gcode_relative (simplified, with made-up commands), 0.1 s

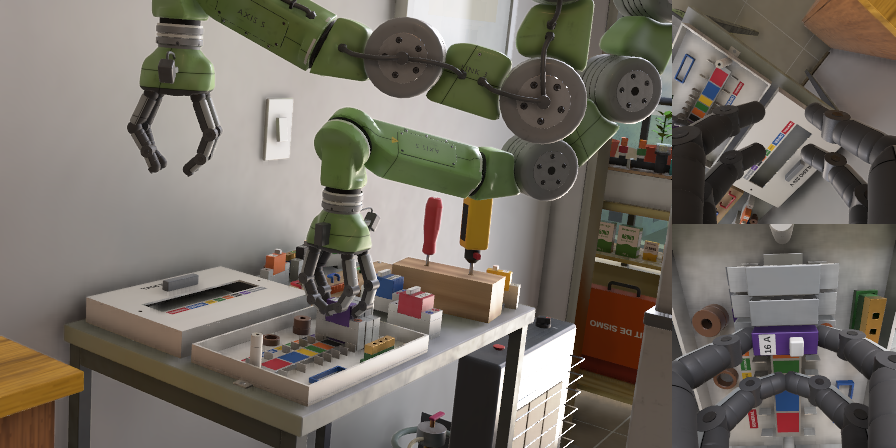R 380 174 909, 0 -1 -100, -100 1 0, 38, tips 19 -26 146, 18 28 146, -18 6 140, -18 -5 140. L 494 402 1127, 0 0 -100, 83 56 -1, 29, tips 18 23 146, 18 -22 146, -18 -22 146, -18 22 146. Base. Camera -369 1241 1313, 57 -80 -21, -80 -59 8

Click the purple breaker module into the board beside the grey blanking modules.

T1 G91 G1 X-0.5 Y-0.3 Z-2.9 A0.0 B0.0 C0.0 S23.5
T2 G91 G1 X0.0 Y0.0 Z0.0 A0.0 B0.0 C0.0 S29.3
